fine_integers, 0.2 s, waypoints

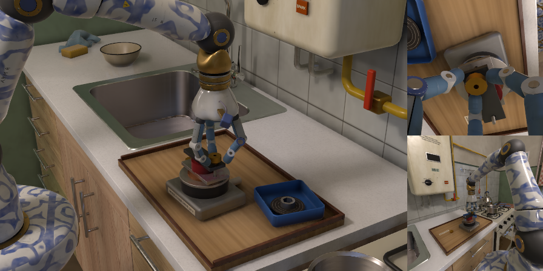R 520 -13 139, 0 0 -100, -87 49 0, 31, tips 0 -24 147, 21 12 146, -20 12 146. Base. Camera 308 -961 660, 17 88 -44, 98 -20 -2
51952,-1311,13925,15822,-27131,16,3111,0,-2365,14681,2053,1187,14633,-2013,1175,14638,0,0,0

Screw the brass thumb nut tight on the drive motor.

51954,-1336,13932,22424,-22004,48,2050,0,-1765,14681,1653,987,14633,-1613,975,14638,-11,26,0
